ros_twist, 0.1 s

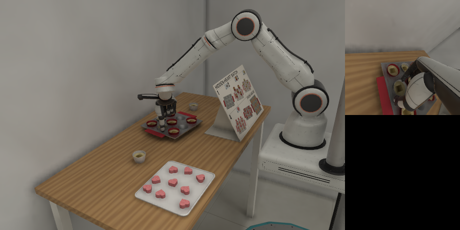R 714 27 918, 0 0 -100, 57 -82 0, 34, tips 21 26 177, 21 100 178, 9 63 94, -14 59 84, -30 58 76. Base. Camera -13 1084 1558, 48 -77 -42, -86 -51 -4

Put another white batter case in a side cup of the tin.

twist: {linear: {x: 0.002, y: 0.000, z: 0.068}, angular: {x: 0.00, y: 0.00, z: 0.00}}
gripper: {position: 0.037}
thumb: {thumb_x: -0.001, thumb_y: -0.025, thumb_z: 0.001}
index: {index_x: 0.000, index_y: 0.012, index_z: -0.001}
middle: {middle_x: 0.000, middle_y: 0.000, middle_z: 0.000}
ring: {ring_x: 0.000, ring_y: 0.000, ring_z: 0.000}
little: {little_x: 0.000, little_y: 0.000, little_z: 0.000}
cmd_vel: {linear: {x: 0.000, y: 0.000}, angular: {z: 0.00}}
